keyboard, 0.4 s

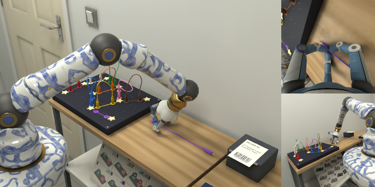R 46 781 1127, -40 82 42, 57 58 -58, 7, tips 0 -11 132, 11 5 133, -11 5 133. Base. Camera 788, -1 50 87, 100 2 0

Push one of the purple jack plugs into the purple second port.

> r21 x7 thumb 0 4 -4 index -10 -6 -7 middle 10 -6 -7
